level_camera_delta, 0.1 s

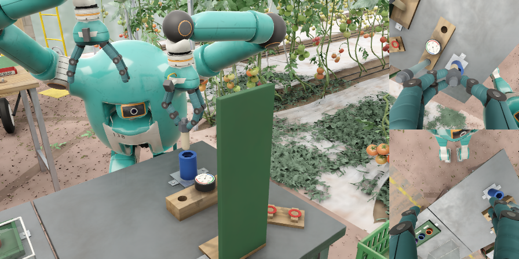R -268 252 902, 0 100 0, 100 0 -1, 126, tips 0 -75 146, 12 74 147, -12 74 147. L -41 353 816, 1 100 0, -91 1 43, 21, tips 0 19 145, 12 -20 146, -12 -18 146. Base. Camera 542, -2 42 91, 100 4 0

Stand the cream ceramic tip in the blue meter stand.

R500500500 L502509526501501500486t500487495i500511496m500510497 B500500500
